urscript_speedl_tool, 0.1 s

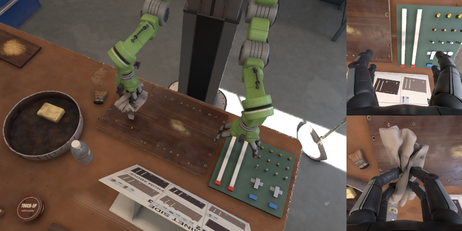R -155 914 608, -1 100 0, 90 1 -43, 0, tips 18 -7 148, 18 9 148, -18 7 148, -18 -9 147. L 258 877 387, 0 100 0, 91 0 -41, 126, tips 18 74 147, 18 -74 147, -18 -74 147, -18 74 147. Base. Camera 1064, 2 87 50, 100 -3 0

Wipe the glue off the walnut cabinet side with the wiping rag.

speedl(in_tool([0.048, 0.238, 0.004, 0.00, 0.00, 0.00]), a=5) # right
rq_move(255) # right
set_thumb([0.000, 0.000, 0.000]) # right
set_index([0.000, 0.000, 0.000]) # right
set_middle([0.000, 0.000, 0.000]) # right
set_ring([0.000, 0.000, 0.000]) # right
speedl(in_tool([0.000, 0.000, 0.000, 0.00, 0.00, 0.00]), a=5) # left
rq_move(0) # left
set_thumb([0.000, 0.000, 0.000]) # left
set_index([0.000, 0.000, 0.000]) # left
set_middle([0.000, 0.000, 0.000]) # left
set_ring([0.000, 0.000, 0.000]) # left
set_base([0.000, 0.000, 0.00])
